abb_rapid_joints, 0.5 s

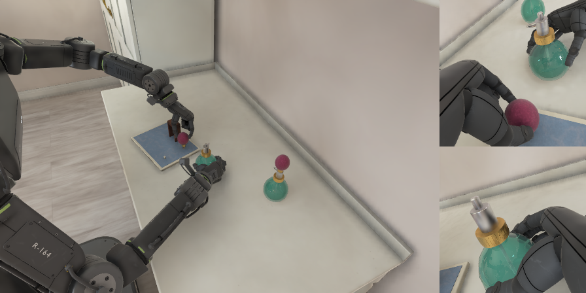R joints 20 27 -35 89 64 -26 38, 564 -52 803, 9 88 -47, 100 -9 2, 64, tips 13 2 104, 18 77 106, 4 81 106, -10 77 102, -23 77 91. L joints 63 43 -81 95 75 -41 23, 536 76 832, -18 -29 -94, -84 54 0, 19, tips 13 -17 105, 12 -59 105, 5 -37 54, -8 -33 49, -18 -33 44. Torso joints 689. Base. Camera 302 -633 1446, 35 66 -67, 89 -45 2
T_ROB_R: MoveAbsJ [20.2,27.2,-35.1,88.6,64.1,-26.0,37.8], vmax, fine, tool0;
T_ROB_R: g_MoveTo 64.4;
T_ROB_R: Set_thumb [12.8,1.6,104.4];
T_ROB_R: Set_index [18.3,76.8,105.6];
T_ROB_R: Set_middle [3.7,80.5,105.6];
T_ROB_R: Set_ring [-10.2,77.1,102.5];
T_ROB_R: Set_little [-22.7,76.7,91.1];
T_ROB_L: MoveAbsJ [63.4,42.6,-80.9,94.5,75.0,-41.3,23.0], vmax, fine, tool0;
T_ROB_L: g_MoveTo 18.6;
T_ROB_L: Set_thumb [13.0,-16.6,104.5];
T_ROB_L: Set_index [12.0,-59.2,105.0];
T_ROB_L: Set_middle [5.5,-36.6,53.8];
T_ROB_L: Set_ring [-7.8,-33.2,48.9];
T_ROB_L: Set_little [-17.7,-33.0,43.9];
Set_torso [688.9];
Set_base [0.0,0.0,0.0];

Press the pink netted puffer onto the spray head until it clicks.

T_ROB_R: MoveAbsJ [20.3,27.1,-35.2,88.4,64.2,-26.1,37.8], vmax, fine, tool0;
T_ROB_R: g_MoveTo 49.4;
T_ROB_R: Set_thumb [14.4,45.3,94.5];
T_ROB_R: Set_index [16.4,51.9,103.6];
T_ROB_R: Set_middle [3.8,66.5,104.5];
T_ROB_R: Set_ring [-8.2,69.1,102.6];
T_ROB_L: MoveAbsJ [69.1,35.2,-77.0,102.9,52.1,-58.6,64.6], vmax, fine, tool0;
T_ROB_L: g_MoveTo 3.9;
T_ROB_L: Set_thumb [14.0,-42.6,96.5];
T_ROB_L: Set_index [15.9,-35.2,97.0];
T_ROB_L: Set_middle [5.5,-37.5,53.1];
T_ROB_L: Set_ring [-8.6,-35.0,47.3];
T_ROB_L: Set_little [-17.9,-35.0,42.3];
Set_base [-0.1,0.1,0.0];
